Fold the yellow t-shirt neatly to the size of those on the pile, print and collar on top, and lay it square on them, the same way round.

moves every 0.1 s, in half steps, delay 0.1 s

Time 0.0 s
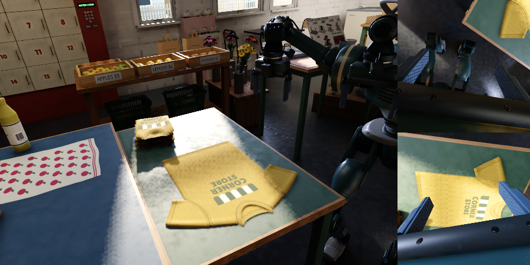C528 R559589475500600500570499428110e584540546 L612583419501600500430501571110e668538371

hold
B500499499
B501495496
B501490492
B502485488
B502480484
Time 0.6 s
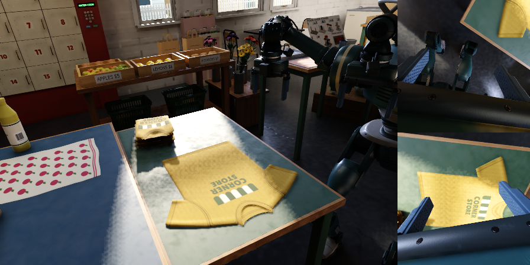C528 R557589478500600500569500428110e583540549 L610583421501600500430500572110e666538372

B503476481
B503473479
B504470476
B504467474
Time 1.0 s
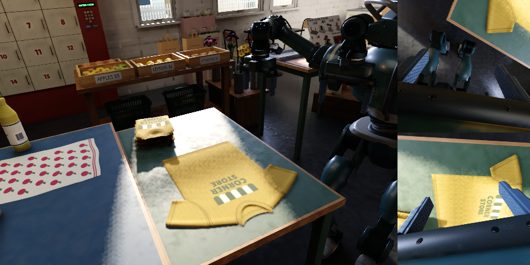C528 R550589492500600500565499424110e580540561 L600583432501600500435501576110e652538380

B504466472
B504464471
B504464471
B504463471
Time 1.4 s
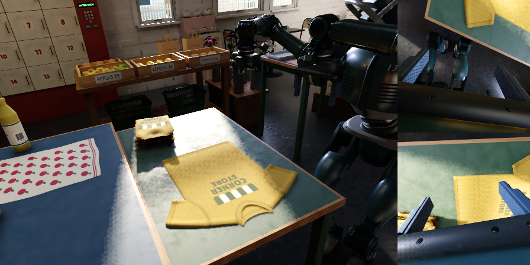C528 R540589513500600499558499419110e576540579 L585583449501600500441501581110e633538392

B503464472
B503466473
B503469474
B504471477
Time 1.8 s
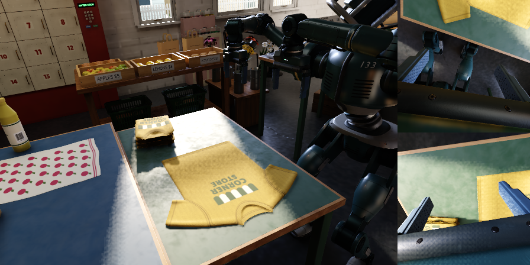C528 R533589536500600499551499414110e574540598 L572583469501600500449501586110e614538408

B503474480
B503478482
B502482485
B502487489
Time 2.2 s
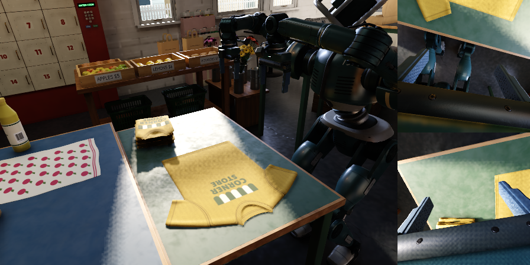C528 R528589553500600499545499411110e574540613 L563583483501600500454501589110e601538420

B501492493
B500497497
hold
hold
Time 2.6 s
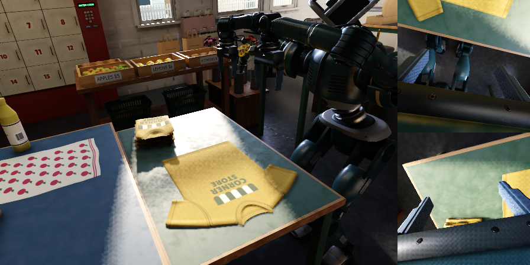C528 R527589559500600499543499410110e574540618 L560583489501600500456501590110e597538424

hold
hold
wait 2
R500500502
R497500506498502500500
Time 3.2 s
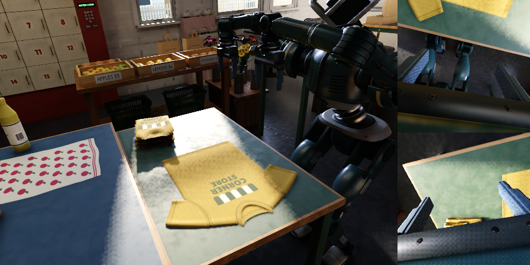C528 R527589559500600499543499410110e574540618 L560583489501600500456501590110e597538424

R492500511496506501500
R489502516496508501500
R486504522494510501500e509520516
R483506526491510503500e511526518
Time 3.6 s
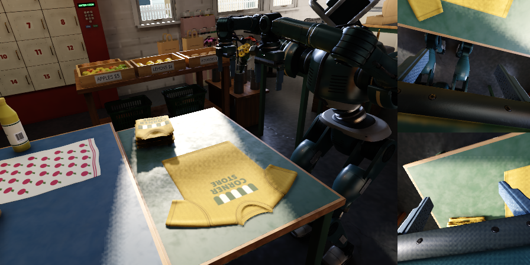C528 R525589562500600497539497408110e575543619 L560583489501600500456501590110e597538424

R483508527489512502500e510536522
R481512529488514500500e506544521
R477516528488514500500e503548519
R475522526488512500500
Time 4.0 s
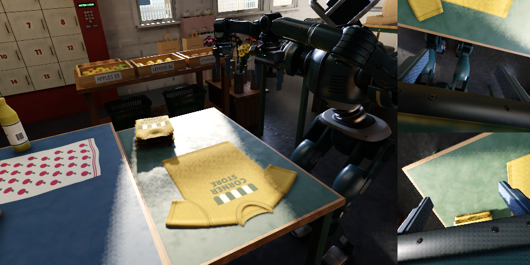C528 R522591567498599489531490405110e577550624 L560583489501600500456500590110e597538424

R476528520486512500500e496558513
R474532512486510498500e488562508
R471534501488506498500e480562500
R471536491489504496500e470562495
